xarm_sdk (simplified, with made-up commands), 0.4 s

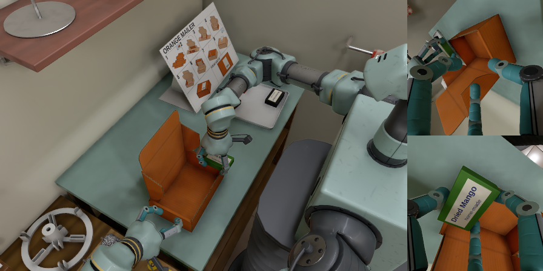R 397 -63 116, 0 -1 -100, 0 100 -1, 66, tips 0 -49 147, 32 19 151, -32 18 152. L 405 200 159, 3 -79 -61, -2 61 -79, 44, tips 0 30 146, 26 -15 147, -26 -15 146. Base. Camera 137 451 933, 33 -55 -76, -86 -51 -1
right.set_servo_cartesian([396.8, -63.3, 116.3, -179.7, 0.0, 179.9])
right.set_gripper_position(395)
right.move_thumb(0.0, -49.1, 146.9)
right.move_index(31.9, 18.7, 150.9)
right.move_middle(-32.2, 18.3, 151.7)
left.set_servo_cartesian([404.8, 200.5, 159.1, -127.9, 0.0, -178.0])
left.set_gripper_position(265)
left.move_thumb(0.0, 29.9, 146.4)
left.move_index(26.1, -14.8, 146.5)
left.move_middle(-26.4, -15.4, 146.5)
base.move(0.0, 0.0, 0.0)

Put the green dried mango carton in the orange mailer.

right.set_servo_cartesian([435.8, 49.0, 105.2, -179.8, -0.2, 181.8])
right.set_gripper_position(308)
right.move_thumb(0.0, -45.0, 146.7)
right.move_index(30.7, 16.1, 150.6)
right.move_middle(-31.2, 15.2, 151.4)
left.set_servo_cartesian([404.7, 200.5, 159.0, -127.9, 0.0, -178.0])
left.set_gripper_position(264)
left.move_thumb(0.0, 30.0, 146.4)
left.move_index(25.9, -15.0, 146.1)
left.move_middle(-26.9, -15.2, 146.8)
base.move(0.0, -0.1, 0.0)
